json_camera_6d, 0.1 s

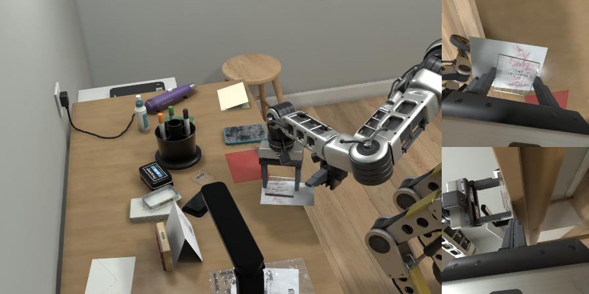R 244 102 1585, -71 44 -56, 6 82 57, 0. L 161 100 1560, 5 86 51, -98 -7 21, 75. Camera 998, -6 -82 -57
{"right": {"position": [0.244, 0.102, 1.585], "rotation": [-0.705, -0.368, 0.606, 0.059, 0.821, 0.568], "gripper": 0.000}, "left": {"position": [0.161, 0.100, 1.560], "rotation": [-0.214, 0.511, -0.832, -0.976, -0.072, 0.206], "gripper": 0.075}}

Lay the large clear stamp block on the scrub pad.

{"right": {"position": [0.244, 0.102, 1.585], "rotation": [-0.705, -0.368, 0.606, 0.059, 0.821, 0.567], "gripper": 0.000}, "left": {"position": [0.160, 0.083, 1.548], "rotation": [-0.214, 0.512, -0.832, -0.976, -0.073, 0.206], "gripper": 0.065}}
